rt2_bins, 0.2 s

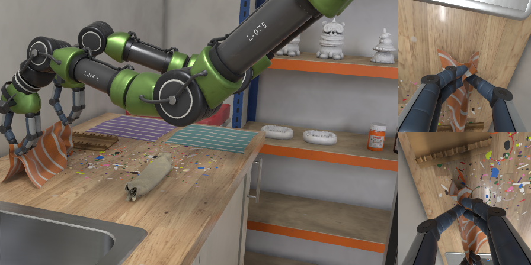R 769 -81 1023, 9 1 -100, -100 -1 -9, 0, tips 0 -8 146, 12 3 148, -12 4 147. L 770 106 994, 8 0 -100, 100 6 8, 0, tips 0 8 146, 12 -4 146, -12 -4 147. Base. Camera 86 950 1330, 28 -92 -27, -95 -30 5

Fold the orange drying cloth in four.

0 129 129 134 128 125 128 255 128 128 128 128 128 128 128 128 128 128 132 138 128 124 127 255 128 128 128 128 128 128 128 128 128 128 128 128
